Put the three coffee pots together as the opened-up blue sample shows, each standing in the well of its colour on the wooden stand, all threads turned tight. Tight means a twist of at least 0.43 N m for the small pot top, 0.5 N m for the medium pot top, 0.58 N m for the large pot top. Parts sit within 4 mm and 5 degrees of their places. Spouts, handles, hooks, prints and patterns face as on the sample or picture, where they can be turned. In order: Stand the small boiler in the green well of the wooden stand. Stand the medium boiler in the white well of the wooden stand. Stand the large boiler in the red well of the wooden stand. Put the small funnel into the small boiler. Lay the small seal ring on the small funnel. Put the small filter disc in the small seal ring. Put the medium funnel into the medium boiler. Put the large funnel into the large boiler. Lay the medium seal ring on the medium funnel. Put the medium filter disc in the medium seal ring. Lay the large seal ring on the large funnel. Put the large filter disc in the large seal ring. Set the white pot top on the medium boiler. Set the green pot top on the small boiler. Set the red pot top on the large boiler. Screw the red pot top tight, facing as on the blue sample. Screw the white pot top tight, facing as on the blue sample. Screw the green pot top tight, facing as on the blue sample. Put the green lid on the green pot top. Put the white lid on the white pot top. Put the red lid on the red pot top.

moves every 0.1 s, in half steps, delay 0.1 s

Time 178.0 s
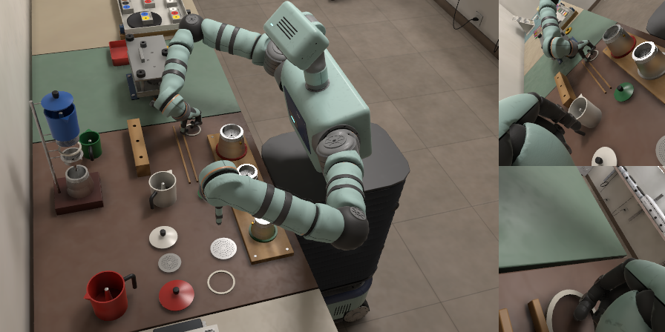C545 R465797584500600500569500572009t514518590i517542590m505537561e465727630 L490733445500600500536500407052t513505604i512416605m505463562e562718421

Rt500504501i499501502
hold
Rt501504501
Rt501504500
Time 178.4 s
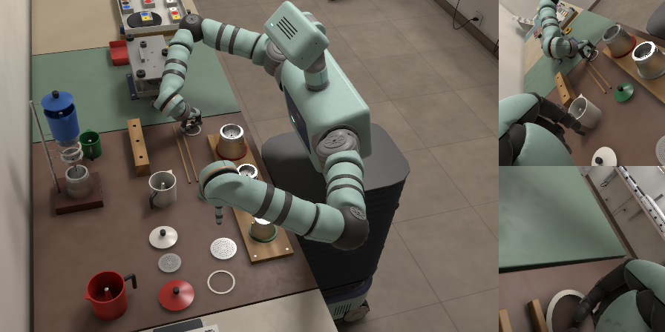C545 R465797584500600500569500572005t514523591i516542591m505537562e465727630 L490733445500600500536500407052t513505604i512416605m505463562e562718421

Rt501505500
Rt500505499
Rt500506500
Rt500506500
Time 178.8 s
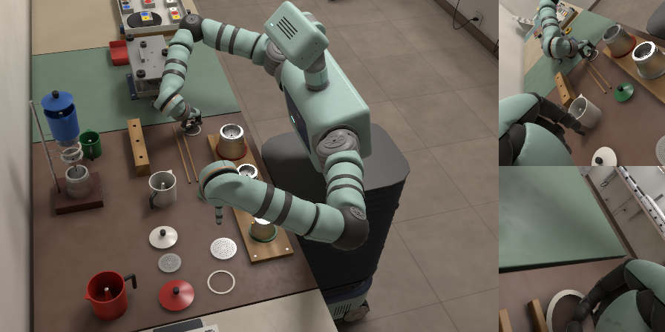C545 R465797584500600500569500572000t515528591i516542591m505537562e465727630 L490733445500600500536500407052t513505604i512416605m505463562e562718421

Rt500505500
Rt500505500
Rt500505500
Rt500502499i500498499
